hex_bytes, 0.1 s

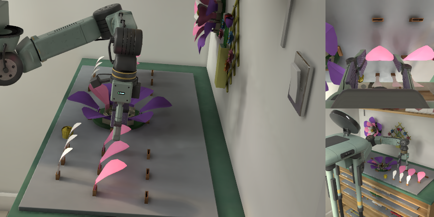R -76 600 1271, -6 100 0, 0 0 -100, 70. Base. Camera 695, 3 39 92, 100 -8 0

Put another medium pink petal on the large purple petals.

8007FF7F6800800800715800800800
